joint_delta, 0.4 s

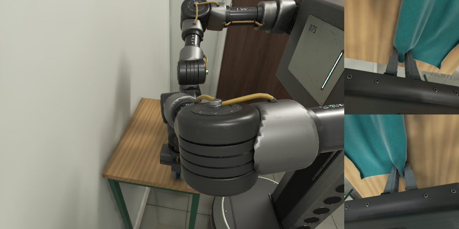R joints 93 2 -118 98 -62 -1 104, 457 -42 13, 0 0 -100, 99 -15 0, 13. L joints 90 17 -115 100 -65 -4 73, 488 138 14, 0 0 -100, -99 15 0, 15. Torso joints 703. Base. Camera 489 521 589, 4 -77 -63, -100 -5 0

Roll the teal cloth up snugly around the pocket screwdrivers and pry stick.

R500501500499500500499494 L499502500499501500497495 B500500500
